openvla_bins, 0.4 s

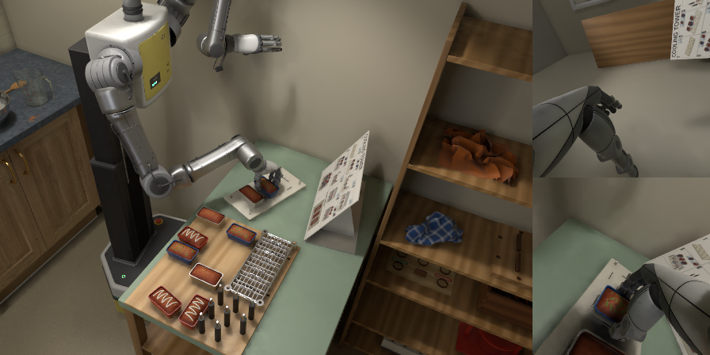R -3 26 1784, -6 75 66, 73 -41 54, 53, tips 13 15 134, 25 84 136, 6 84 135, -11 84 132. L -6 -491 1665, 51 -20 84, -86 -5 51, 104, tips 9 10 133, 25 -112 135, 6 -113 135, -11 -113 131. Camera 1245, 7 -75 -66

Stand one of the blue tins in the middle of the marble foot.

128 128 128 128 128 128 159 127 123 128 128 133 128 128 133 128 128 133 128 128 128 128 128 128 128 255 128 128 128 128 128 128 128 128 128 128 128 128
